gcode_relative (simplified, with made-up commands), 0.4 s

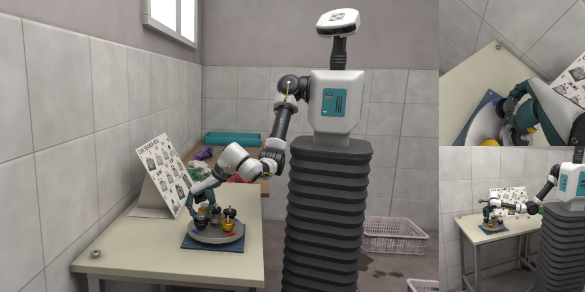R 516 -364 945, 0 2 -100, 23 -97 -2, 22, tips 12 28 124, 23 66 125, 6 63 124, -10 42 56, -22 42 51. Base. Camera 1445 44 1379, -92 -35 -20, -36 93 2

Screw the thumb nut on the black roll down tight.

G91 G1 X2.0 Y-0.4 Z3.4 A-0.3 B0.4 C-14.0 S9.2
M100 (thumb) -5.6 -9.5 2.4
M100 (index) 0.8 5.7 1.6
M100 (middle) 0.0 1.7 0.9
